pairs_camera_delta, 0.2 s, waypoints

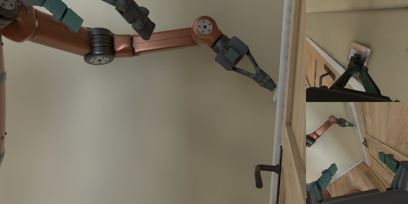R -63 -111 563, 49 40 77, 79 18 -59, 138. L 360 -53 1139, 75 65 -10, 60 -74 -32, 0. Camera 1368, 1 -98 -18

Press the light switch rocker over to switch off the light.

R: position x=+0 y=+0 z=+0 rotation rx=+0.0 ry=-0.1 rz=+0.0 | L: position x=-19 y=+11 z=-8 rotation rx=-1.6 ry=+2.0 rz=+1.7 grip=+1
